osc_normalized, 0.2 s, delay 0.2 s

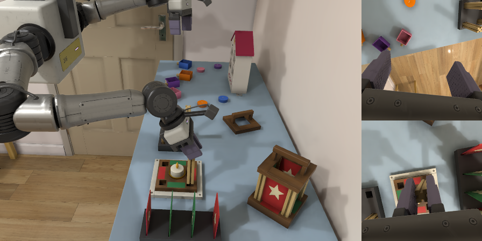R 586 -496 149, 51 0 -86, 0 -100 0, 18. L 529 -1 323, 6 -13 -99, -36 -93 10, 94. Base. Camera 571 -1062 617, -3 83 -55, 100 5 1

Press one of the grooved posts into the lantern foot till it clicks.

[0.000, -0.002, -0.027, 0.000, 0.000, 0.000, 1.00, 0.000, 0.000, 0.000, 0.000, 0.000, 0.000, -1.00, 0.000, 0.000, 0.000]
